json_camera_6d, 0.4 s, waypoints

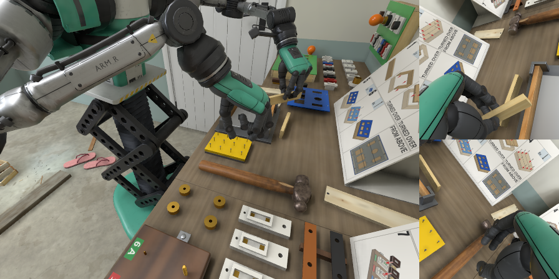R 66 -14 405, 2 78 62, 100 -2 -1, 24, tips 15 27 125, 24 67 126, 6 66 125, -10 40 66, -21 39 60. L 242 -144 631, 3 78 62, -38 -57 73, 5, tips 15 -35 124, 24 -54 126, 6 -56 125, -10 -42 56, -22 -42 51. Base. Camera 1185, -2 -78 -62
{"right": {"position": [0.066, -0.014, 0.405], "rotation": [-0.002, -0.625, 0.781, 1.000, -0.015, -0.010], "gripper": 0.024, "thumb": [0.015, 0.027, 0.125], "index": [0.024, 0.067, 0.126], "middle": [0.006, 0.066, 0.125], "ring": [-0.010, 0.040, 0.066], "little": [-0.021, 0.039, 0.060]}, "left": {"position": [0.242, -0.144, 0.631], "rotation": [-0.925, 0.260, -0.277, -0.378, -0.569, 0.730], "gripper": 0.005, "thumb": [0.015, -0.035, 0.124], "index": [0.024, -0.054, 0.126], "middle": [0.006, -0.056, 0.125], "ring": [-0.010, -0.042, 0.056], "little": [-0.022, -0.042, 0.051]}, "base": [0.000, 0.000, 0.000]}

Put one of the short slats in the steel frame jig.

{"right": {"position": [0.066, -0.014, 0.405], "rotation": [-0.001, -0.624, 0.781, 1.000, -0.015, -0.010], "gripper": 0.024, "thumb": [0.015, 0.028, 0.125], "index": [0.024, 0.066, 0.126], "middle": [0.006, 0.066, 0.125], "ring": [-0.010, 0.040, 0.066], "little": [-0.021, 0.039, 0.059]}, "left": {"position": [0.200, -0.174, 0.669], "rotation": [-0.996, -0.033, 0.080, 0.083, -0.629, 0.773], "gripper": 0.000, "thumb": [0.018, -0.056, 0.116], "index": [0.021, -0.043, 0.121], "middle": [0.005, -0.047, 0.120], "ring": [-0.011, -0.042, 0.056], "little": [-0.021, -0.042, 0.051]}, "base": [0.000, 0.000, 0.000]}
